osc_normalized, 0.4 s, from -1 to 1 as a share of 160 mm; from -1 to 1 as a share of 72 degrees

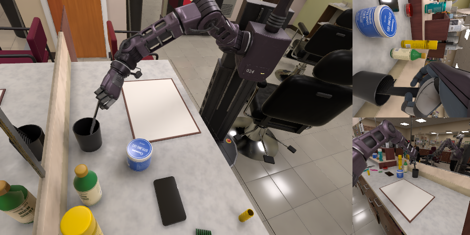R 509 -619 185, 25 -66 -71, 94 35 0, 8, tips 14 26 91, 15 54 91, 5 38 53, -9 36 47, -18 35 43. Camera 939 -402 622, -70 6 -71, -8 98 17

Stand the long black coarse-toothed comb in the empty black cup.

[-0.010, 0.036, 0.044, 0.000, 0.000, 0.000, 0.50, -0.012, -0.101, 0.022, -0.014, 0.107, 0.022, 0.000, -0.003, 0.013, -0.002, 0.001, 0.006, 0.000, 0.000, 0.000]
